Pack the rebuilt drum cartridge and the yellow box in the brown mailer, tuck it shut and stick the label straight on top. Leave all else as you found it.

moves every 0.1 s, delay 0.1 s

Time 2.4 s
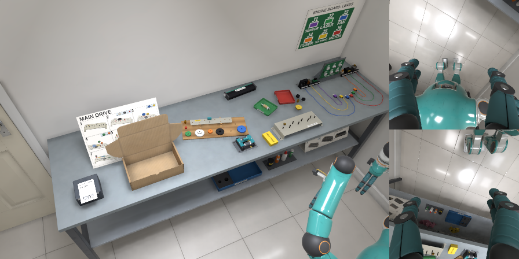C549 R703790424500600500432501427126t500425646i512574647m488574647e773758419 L641779398500600500568499573126t500575645i512426647m488426647e610755339

hold
R500497500e501495496 L500497500
R501490499e502484488 L501490499e502490499
R501482499e503473483 L502482498e504482497
R500476499e502468481 L501475498e506477497
R500474500e500468482 L500474500e507477498
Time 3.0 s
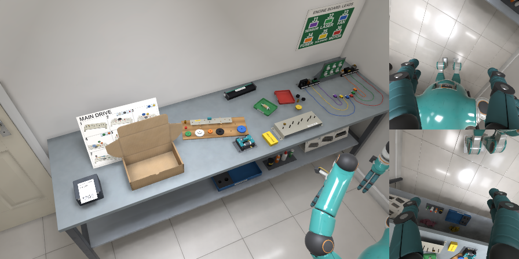C549 R704784424500600500432500427126t500425646i512574647m488574647e773751414 L641773397500600500568499573126t500575645i512426647m488426647e611751338

R500477500e500471485 L500477501e506479498
R499479500e500473487 L500479501e505480498
R499480501e499474489 L499480501e504480498
R499483501e500476493 L499483501e502481498
R499489501e501481498 L499490501e499485498
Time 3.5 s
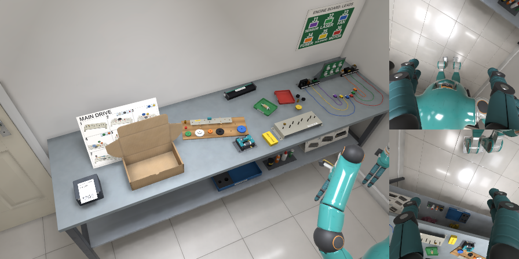C549 R704771424500600500432500427126t500425646i512574647m488574647e773733406 L641759398500600500568499573126t500575645i512426647m488426647e615737337

hold
hold
hold
R500499500
L500499500
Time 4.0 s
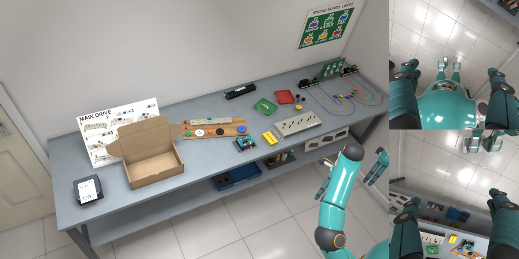C549 R703770425501600500432501427126t500425646i512574647m488574647e773731406 L641759398500600500568499573126t500575645i512426647m488426647e614736336

L495502498501503500500t500493500i500507500m500507500
L482507491504509501500t500488500i500512500m500512500
L471512485506514502500t500488500i500512500m500512500
L466513482507516502500t500490500i500511500m500511500
L467514483507516502500t500493500i500511500m500511500
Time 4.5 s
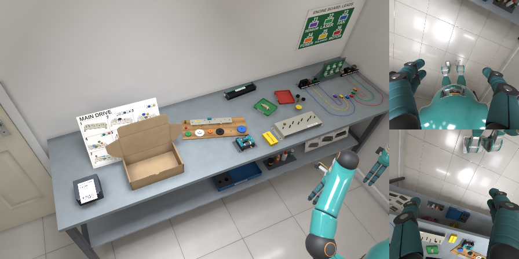C549 R703770424500600500432500427126t500425646i512574647m488574647e773731406 L630763393499600508580496559106t500562646i512439647m488439647e602740328

R500500500 L468513483507516501500t500495500i500511500m500511500
L467513484507516501500t500495500i500511500m500511500
L467513483507516502500t500494500i500504500m500504500
L467514483507516502500t500493500i500504500m500504500
L467514483507516502500t500492500i500504500m500504500e478518464
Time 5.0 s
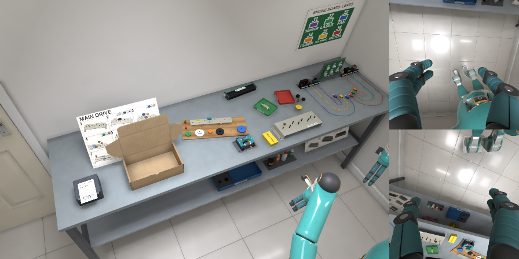C549 R703770424500600500432500427126t500425646i512574647m488574647e773731406 L614769385500598521594493535086t500555646i512451647m488451647e588748314

L467514484507516502500t500501500i500502500m500502500
L468513484507516502500t500492500i500510500m500510500
L467514483507517502500t500497500i500502500m500502500
L467513483507517502500
L467513484507516501500t500499500
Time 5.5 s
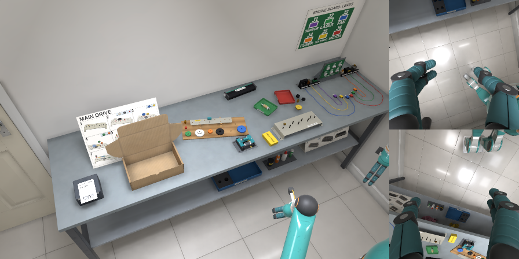C549 R703770424500600500432500427126t500425646i512574647m488574647e773730406 L596777376504594534600494504072t500547646i512458647m488458647e578758295

L467513484507516501500
L467513484507516502500
L467513484507516502500i500499500m500499500
L472512486506514502500
L485506492504508501500
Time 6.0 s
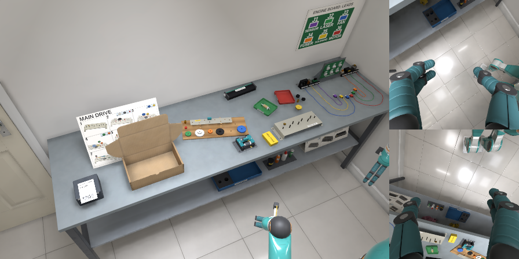C549 R703770424500600500432500427126t500425646i512574647m488574647e773730406 L578784368513589544597499474074t500546646i512456647m488456647e576768278

L496501498
hold
hold
hold
R498500499499500501500
R495501499497499505500
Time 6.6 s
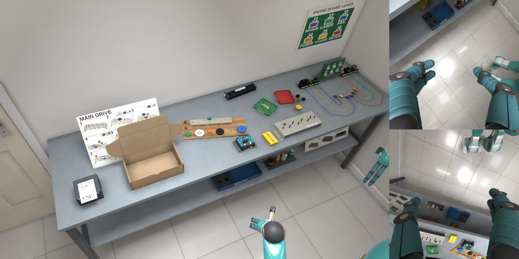C549 R703770424500600500432501427126t500425646i512574647m488574647e773730406 L576785366514588545595500470074t500546646i512455647m488455647e576770275

R492502498495499509500e506507504
R488502497493498512500e508508504 Le501497499
R483501495491498516500e510510506
R479499494489498519500e512514510 L500500500
R475496494487498523500e513517513
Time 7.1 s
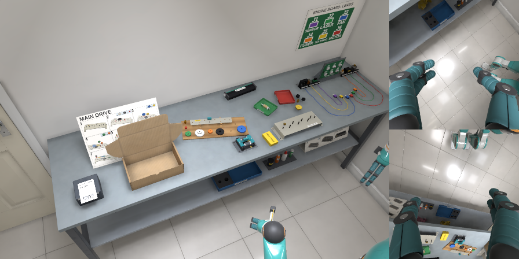C549 R697771423483598490435481426126t500425646i512574647m488574647e776734409 L576785366514588545595500470074t500546646i512455647m488455647e576769274

R472491494485498526500e513520515
R469484494483499528500e512522516
R467478495482501530500e510524519
R466472499480502532500e509526521
R466467503479504532500
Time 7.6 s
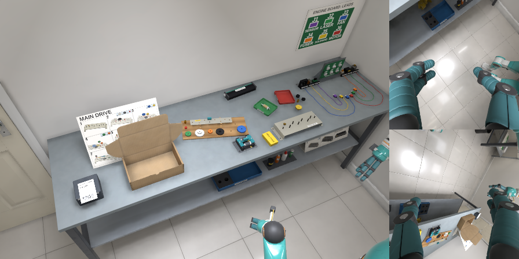C549 R678762418436567461462429440126t500425646i512574647m488574647e783747419 L576785367514588545595500470074t500546646i512455647m488455647e576769274

R467464508477506531500
R468463513475508528500
R469465519474509525500e493527526
R469470525474511522500e488526527
R467477528473513517500e485523525
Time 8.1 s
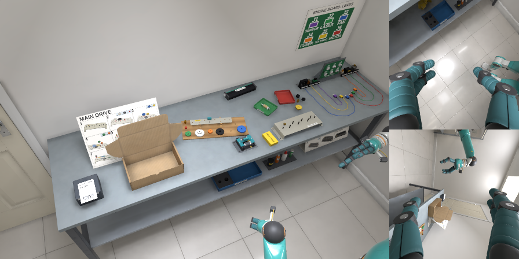C549 R660742425411506456502402483126t500425646i512574647m488574647e780762433 L576785367514588545595500470074t500546646i512455647m488455647e576769274

R465488529473514511500e480518523
R463499527474513506500e477514522
R461510524476513500500e474511520
R460521519478513494500e472506518
R461529511481512490500e470504516
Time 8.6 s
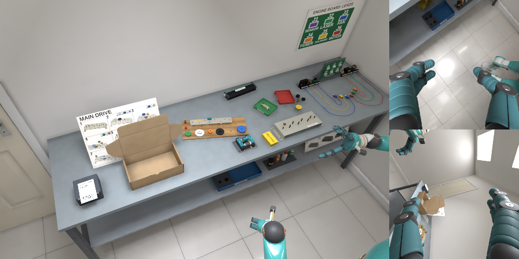C549 R642739438404480480515404523126t500425646i512574647m488574647e770768442 L576785367514588545595500470074t500546646i512455647m488455647e576769274

R463536505484511487500e471499513
R467543499487509483500e473495510
R473542494490508482500
R479545491493507481500
R485543490496506481500e477493504
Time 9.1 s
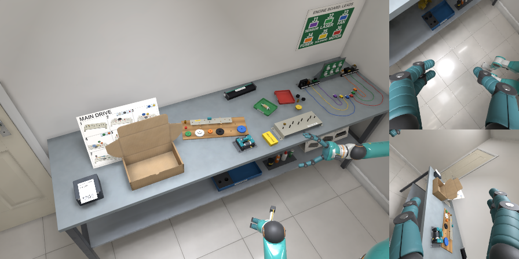C549 R623759440400503502498412548126t500425646i512574647m488574647e755768449 L576785367514588545595500470074t500546646i512455647m488455647e576769274

R490539489497505482500e480491502
R494534489499504484500e482491501
R497529491500503486500e485491500
R499523493500503488500e487491499
R501516495500502491500
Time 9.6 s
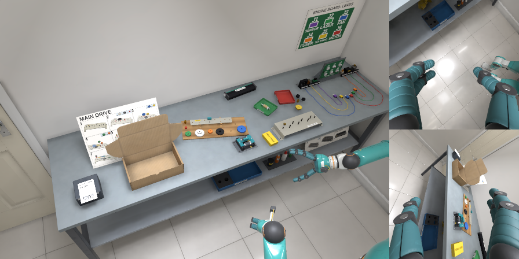C549 R618781435407535511475418552126t500425646i512574647m488574647e744763450 L576785367514588545595500470074t500546646i512455647m488455647e576769274

R501510497500501495500
hold
R500501499500500499500
hold
hold
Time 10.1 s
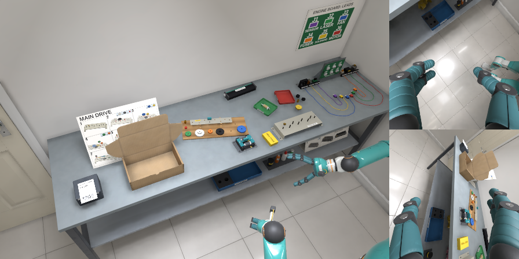C549 R619785434410542512470420553126t500425646i512574647m488574647e742762450 L576785367514588545595500470074t500546646i512455647m488455647e576769274

hold
B503500499
B509499495
B518497491
B527496487
B536495483
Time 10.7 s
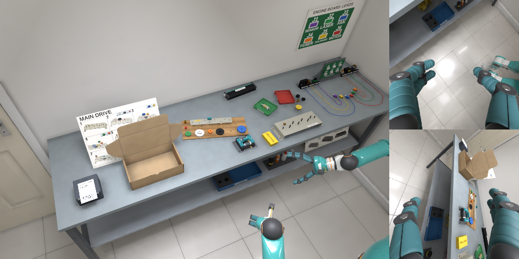C549 R618785437410541513471420553126t500425646i512574647m488574647e742762453 L575784371515588545595500468074t500546646i512455647m488455647e573769279

B543493479
B549492476
B555491473
B560491471
B564490469
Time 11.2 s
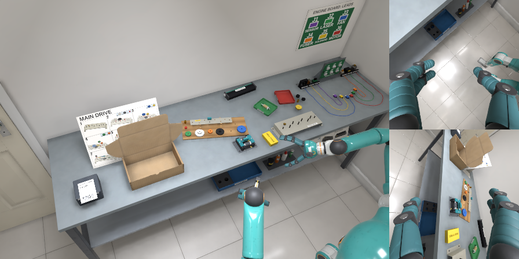C549 R614785464411542520475420555126t500425646i512574647m488574647e738762469 L565785401518588544592500461074t500546646i512455647m488455647e556769310

B566489467
R500500501 B568488466
B570488466
B569489466
B567489467
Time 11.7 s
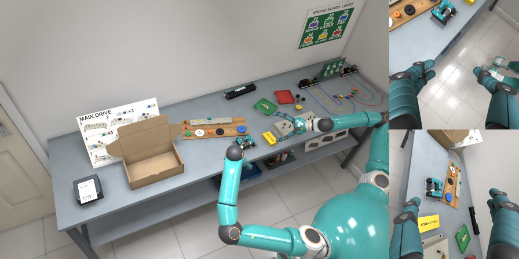C549 R611785505415542531482420558126t500425646i512574647m488574647e735762494 L555785449524588541586500450074t500546646i512455647m488455647e535769359

B565489468
B562490470
B557491472
B551492475
B545493478
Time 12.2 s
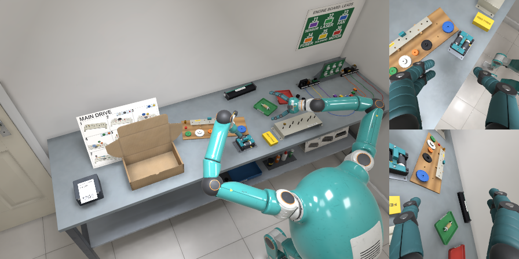C549 R613785544419542541489420560126t500425646i512574647m488574647e736762518 L551785495528588538580500440074t500546646i512455647m488455647e521769407

B538494481
B530495485
B522497489
B513499494
hold
